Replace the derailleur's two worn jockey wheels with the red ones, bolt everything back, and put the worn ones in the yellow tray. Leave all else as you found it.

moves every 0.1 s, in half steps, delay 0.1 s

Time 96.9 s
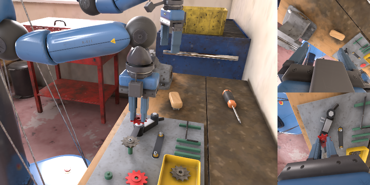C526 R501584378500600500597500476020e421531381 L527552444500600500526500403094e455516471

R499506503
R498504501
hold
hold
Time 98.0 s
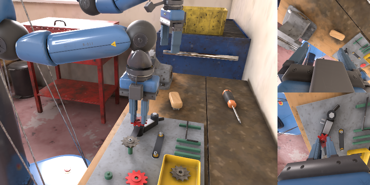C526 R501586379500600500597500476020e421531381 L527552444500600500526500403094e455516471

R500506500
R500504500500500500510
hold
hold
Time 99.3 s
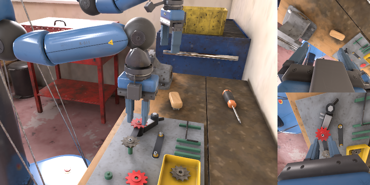C526 R500584373500600500597500476030e420531380 L527552444500600500526500403094e455516471

R483500433
R488500453
R493500476
hold
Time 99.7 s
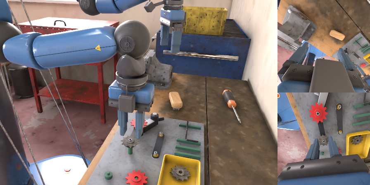C526 R496583359500600500597500476030e419532377 L527552444500600500526500403094e455516471

hold
hold
R500508500
R500516500
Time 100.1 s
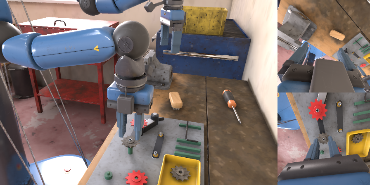C526 R496583358500600500597500476030e419532377 L527552444500600500526500403094e455516471

R500516500
R498514501
R498510501
R500506500
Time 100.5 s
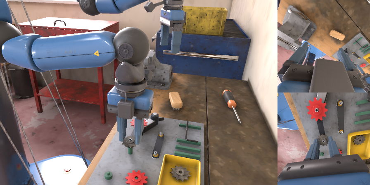C526 R496587358500600500597500476030e418532377 L527552444500600500526500403094e455516471

hold
hold
R500502500500498500470
hold
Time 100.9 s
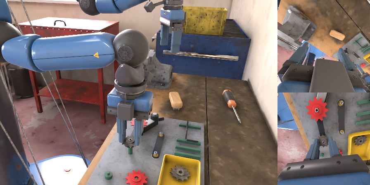C526 R496587358500600500597500476030e418532377 L526552444500600500526500403094e455516471

R500502500500500500500
hold
hold
hold
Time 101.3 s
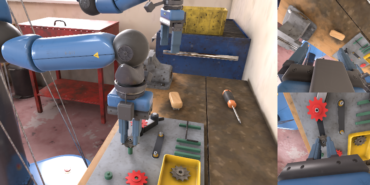C526 R496587358500600500597500476020e418532377 L527552444500600500526500403094e455516471

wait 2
R500496500
R500488500
R500478500
R502472496
R521478473
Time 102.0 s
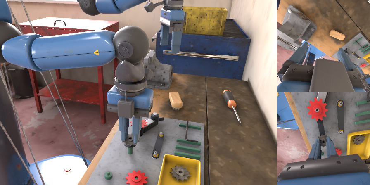C526 R496585358500600500597500476020e418532377 L527552444500600500526500403094e455516471

R543490448
R562504428
R570512415
R574514409
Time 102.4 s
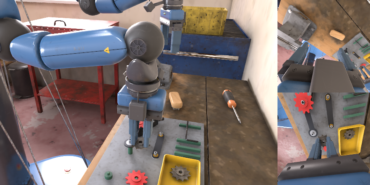C526 R504583349499600500597501476020e429529373 L526552444500600500526500403094e455516471

R569514414
R555510432
R539506453
R521504476
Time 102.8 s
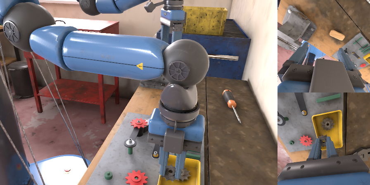C526 R519586331499600500597501476020e446519362 L527552444500600500526500403094e455516471

R506500491
hold
hold
R500512500
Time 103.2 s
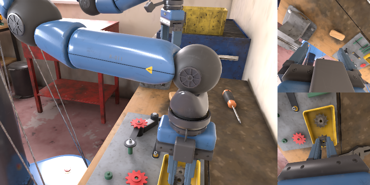C526 R522587327500600500597500476020e449517360 L527552444500600500526500403094e455516471

R501526502
R501534502
R501534502
R500524500
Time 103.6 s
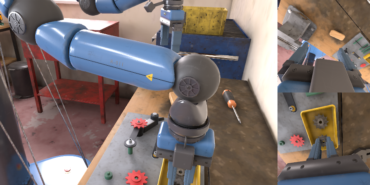C526 R522591327500600500597500476020e451516360 L527552444500600500526500403094e455516471

R500512500499500498510
R500504500500500500506
hold
hold
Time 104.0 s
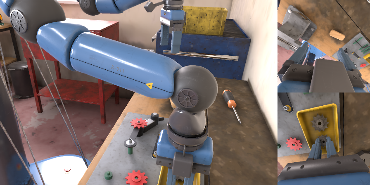C526 R522595327500600500597500476023e452515359 L527552444500600500526500403094e455516471

hold
hold
hold
hold
R500484500
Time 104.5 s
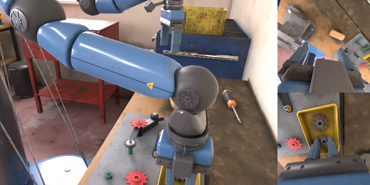C526 R522595328500600500597500476026e452515359 L527552444500600500526500403094e455516471

R496468500
R476458507
R449462517500500500503
R427482526
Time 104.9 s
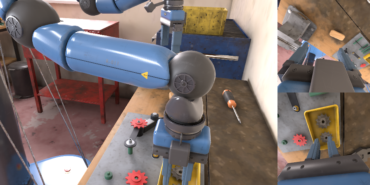C526 R519588329500600500597500476026e448518361 L527552444500600500526500403094e455516471

R415506530
R425518527
R448518518
R473512509
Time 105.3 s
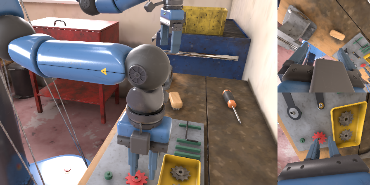C526 R502589334500600500597500476029e431527368 L526552444500600500526500403094e455516471

hold
R500500500
hold
hold
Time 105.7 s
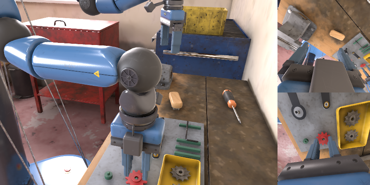C526 R500590335500600500597500476029e428528369 L527552444500600500526500403094e455516471

R498506501
R498514501
R500516500
R501514502
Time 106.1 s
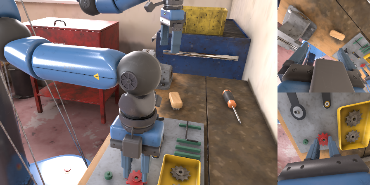C526 R500592335500600500597500476029e428528369 L527552444500600500526500403094e455516471

R501510502
R500506500
hold
hold
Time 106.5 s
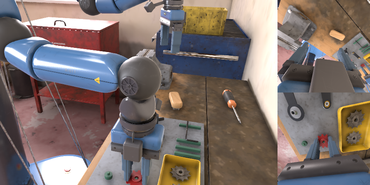C526 R500594335500600500597500476029e428528369 L527552444500600500526500403094e455516471

hold
R500502500500500500471
hold
hold
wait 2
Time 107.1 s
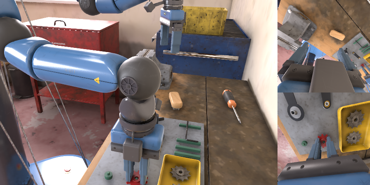C526 R500594335500600500597500476020e428528369 L526552444500600500526500403094e455516471

hold
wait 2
R498494501
R498484501
R498454504
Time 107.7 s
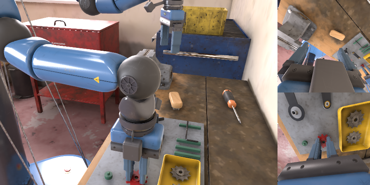C526 R500593335500600500597500476020e428528369 L527552444500600500526500403094e455516471

R495432515
R483444550
R474468581
R473486579
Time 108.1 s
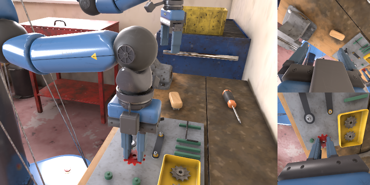C526 R498582342500600499597500476020e425530371 L527552444500600500526500403094e455516471

R480494559
R489498532
hold
hold
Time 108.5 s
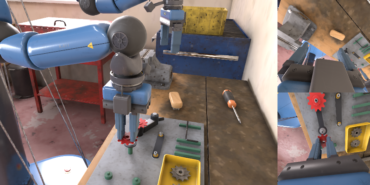C526 R494580353500600499597500476020e419532376 L527552444500600500526500403094e455516471

hold
R502504508
R503508517
R506514525
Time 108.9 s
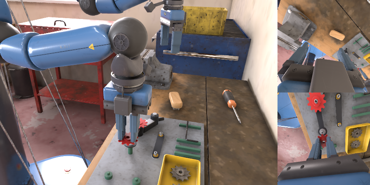C526 R495581354500600500597500476020e419532376 L527552444500600500526500403094e455516471

R508518528
R504516519
R500510507
R501506502
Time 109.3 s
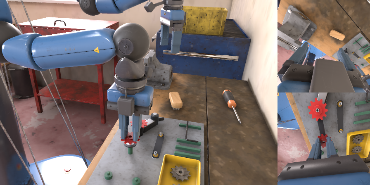C526 R496585358500600500597500476020e419532377 L527552444500600500526500403094e455516471

R500504500
R500502500
hold
hold
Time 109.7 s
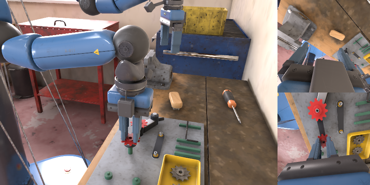C526 R496586359500600500597500476020e418532377 L527552444500600500526500403094e455516471

R500500500
R500502500
R498506501
R498508501
R500508500
R500504500500500500510
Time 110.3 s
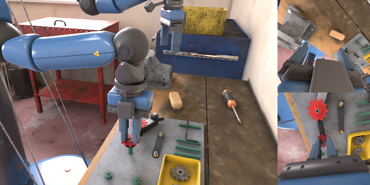C526 R496587359500600500597500476020e418532377 L527552444500600500526500403094e455516471

hold
R500500500
hold
hold
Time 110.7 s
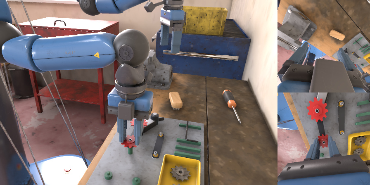C526 R496587359500600500597500476030e418532377 L527552444500600500526500403094e455516471

hold
R499490498
R503482501
R524480509500500500503
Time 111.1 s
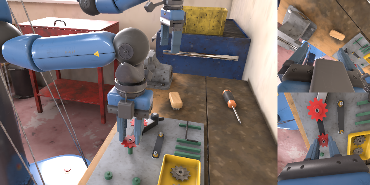C526 R496586358500600500597500476030e418532377 L527552444500600500526500403094e455516471

R545484517
R564494525
R571504529
R559504525
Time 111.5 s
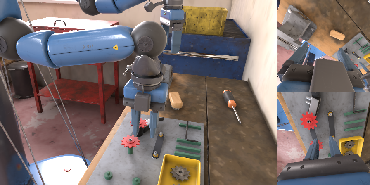C526 R507584363500600500597500476033e426530377 L526552444500600500526500403094e455516471

R543502516
R521500508
R505498504501500497500
hold
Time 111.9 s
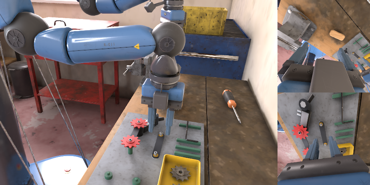C526 R515585366499600500597500476033e436527377 L527552444500600500526500403094e455516471

hold
R500514500
R502530499
R500546500
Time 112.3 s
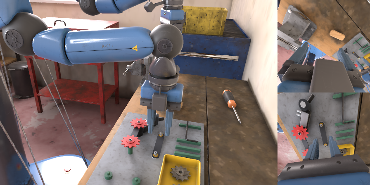C526 R514587366500600500597500476033e435527377 L527552444500600500526500403094e455516471

R500552500
R498540501
R498520501
R498510501
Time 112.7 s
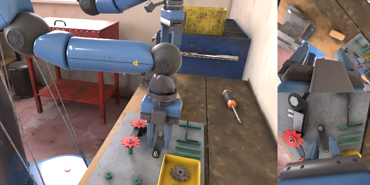C526 R514596366500600500597500476033e436527377 L527552444500600500526500403094e455516471

R500506500
hold
hold
R500502500500500500467
hold
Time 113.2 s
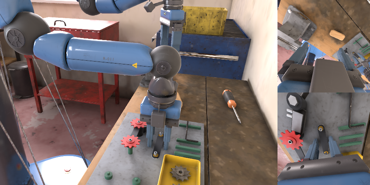C526 R514597366500600500597500476033e436526377 L527552444500600500526500403094e455516471

hold
hold
hold
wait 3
R500496500
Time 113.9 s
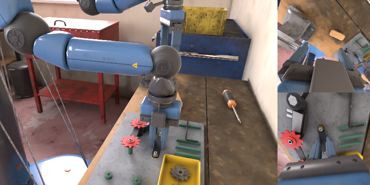C526 R514597366500600500597500476018e436526377 L526552444500600500526500403094e455516471

R500488500
R500468500
R497448499
R482442501
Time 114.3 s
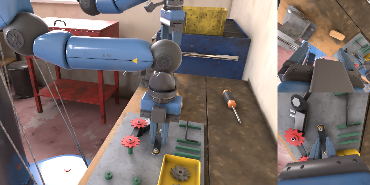C526 R515592366500600500597500476018e435527377 L527552444500600500526500403094e455516471

R464448506
R447470509
R436492510
R444502508
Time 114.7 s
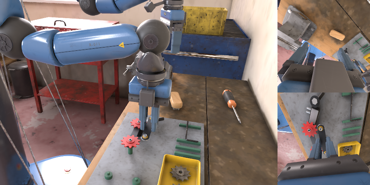C526 R506584367501600500597499476018e428529378 L527552444500600500526500403094e455516471

R459504506
R479502503
hold
hold
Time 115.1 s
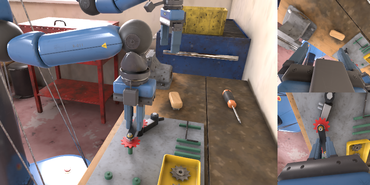C526 R498584368500600500597500476018e419532379 L526552444500600500526500403094e455516471

hold
hold
hold
R500504500
R500508500
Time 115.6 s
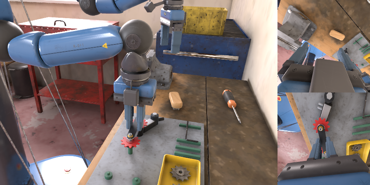C526 R498584368500600500597500476018e419532379 L527552444500600500526500403094e455516471

R501510502
R499510503
R498508501
hold
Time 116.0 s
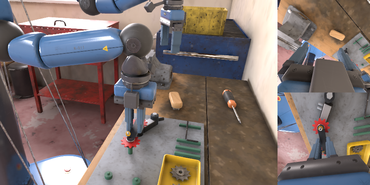C526 R499586369500600500597500476018e419532379 L527552444500600500526500403094e455516471

R500506500
hold
hold
hold
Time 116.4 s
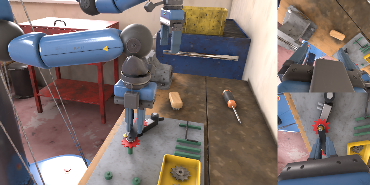C526 R499586369500600499597500476018e419532379 L526552444500600500526500403094e455516471

R497504499
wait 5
R496504498
hold
hold
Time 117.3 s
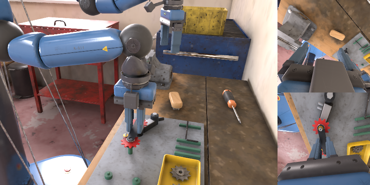C526 R498587369500600500597500476018e419532379 L527552444500600500526500403094e455516471

hold
hold
R496502498498500501512
hold
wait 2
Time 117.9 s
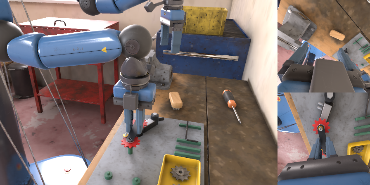C526 R498587369501600501597499476018e419532379 L527552444500600500526500403094e455516471

hold
hold
R503492501
R504482502
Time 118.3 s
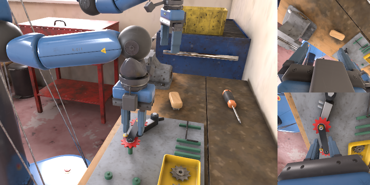C526 R498587368500600500597500476030e418532379 L527552444500600500526500403094e455516471

R502476503500486500483
R501476506500460500500
R504482507500430500500
R502492508500406500500
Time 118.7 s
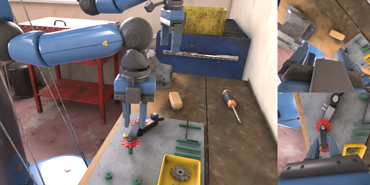C526 R498582369500600500600500497030e419532379 L527552444500600500526500403094e455516471

R502496508500394500500
R502498508500390500500
R502498508500388500500
R501500509501388502500
